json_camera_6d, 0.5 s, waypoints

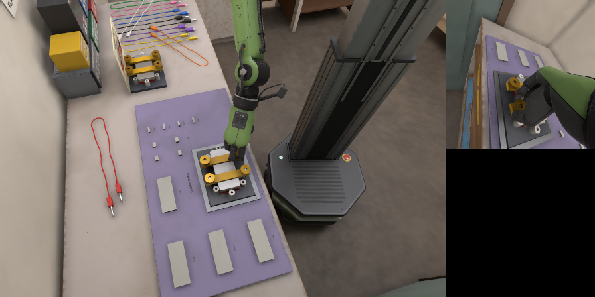R 48 8 760, -2 53 85, -33 80 -51, 18, tips 16 31 124, 24 63 125, 5 64 125, -10 40 60. Base. Camera 728, 1 -51 -86
{"arm": {"position": [0.048, 0.008, 0.760], "rotation": [0.945, 0.286, -0.159, -0.327, 0.799, -0.505], "gripper": 0.018, "thumb": [0.016, 0.031, 0.124], "index": [0.024, 0.063, 0.125], "middle": [0.005, 0.064, 0.125], "ring": [-0.010, 0.040, 0.060]}, "base": [0.000, 0.000, 0.000]}

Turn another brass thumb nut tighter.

{"arm": {"position": [0.046, 0.010, 0.759], "rotation": [0.792, 0.528, -0.307, -0.611, 0.681, -0.403], "gripper": 0.000, "thumb": [0.019, 0.072, 0.103], "index": [0.020, 0.043, 0.117], "middle": [0.005, 0.042, 0.114], "ring": [-0.010, 0.042, 0.056]}, "base": [0.000, 0.000, 0.000]}
